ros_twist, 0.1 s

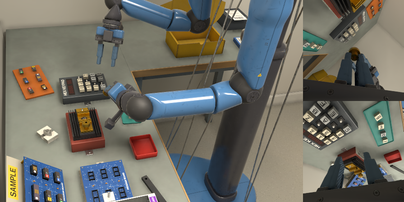R 401 -175 158, 23 42 -88, -91 42 -4, 42. L 421 -1 154, 17 -90 -40, 58 -23 78, 13. Base. Camera 633 949 895, -28 -73 -62, -95 29 8

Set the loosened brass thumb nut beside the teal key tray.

right_twist: {linear: {x: 0.011, y: 0.073, z: 0.010}, angular: {x: 0.73, y: 0.95, z: -1.14}}
right_gripper: {position: 0.042}
left_twist: {linear: {x: -0.052, y: 0.131, z: 0.057}, angular: {x: -1.15, y: -0.34, z: -0.04}}
left_gripper: {position: 0.000}
cmd_vel: {linear: {x: 0.000, y: 0.000}, angular: {z: 0.00}}
